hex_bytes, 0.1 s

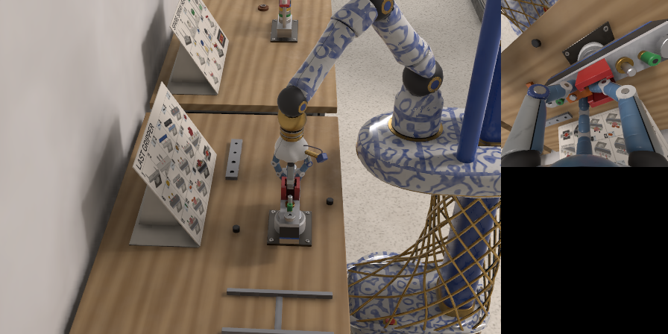R 88 1142 1469, 0 100 5, -90 2 -44, 18, tips 0 -19 145, 14 8 144, -15 8 145. Base. Camera 2142, -1 60 80, 100 2 0

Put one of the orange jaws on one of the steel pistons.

80280181F800800800F9E800800800800800800800800800800800800
